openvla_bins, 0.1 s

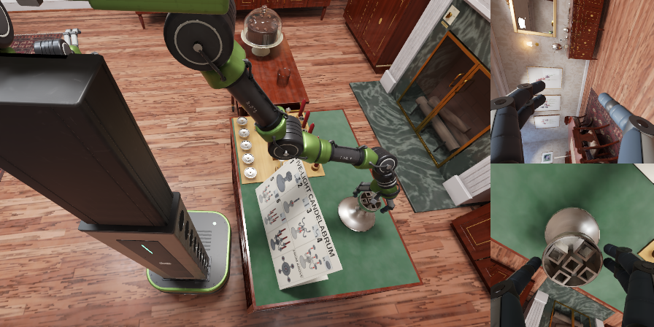R 489 148 981, -2 53 85, -76 -56 33, 93, tips 0 -56 146, 12 54 146, -12 55 146. L -623 -446 952, -22 -72 66, 1 67 74, 80, tips 0 49 146, 12 -48 147, -12 -48 147. Base. Camera 1817, 2 -53 -85

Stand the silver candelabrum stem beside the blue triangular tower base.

128 131 132 128 128 129 189 128 128 128 128 128 128 128 128 128 128 128 128 128 128 128 162 128 128 128 128 128 128 128 128 128 128 128 128
